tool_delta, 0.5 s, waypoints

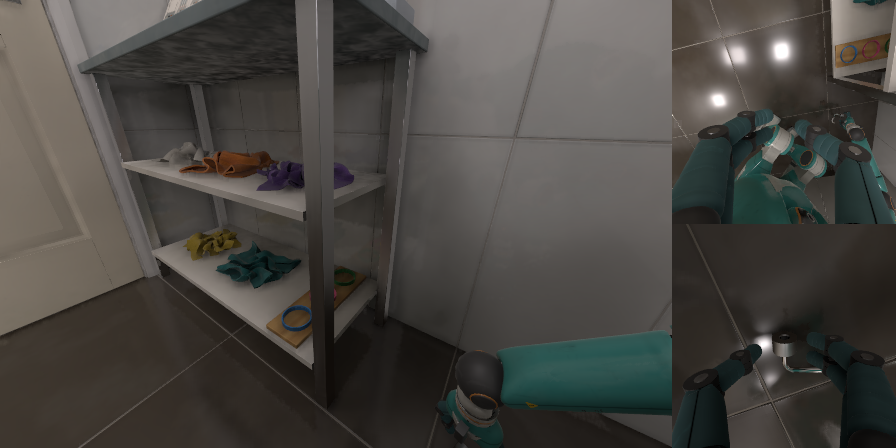R 256 580 264, 16 98 11, 59 -1 -81, 49, tips 0 -34 146, 12 33 147, -12 33 147. L -265 -66 177, 1 100 -1, 76 0 64, 23, tips 0 21 146, 12 -20 146, -12 -20 146. Base. Camera 636, 0 39 92, 100 0 0

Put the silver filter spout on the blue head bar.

R495500528500513503501t500500500i500499500m500500500 L500500500500500500501t500500500i500500500m500500500 B500500500
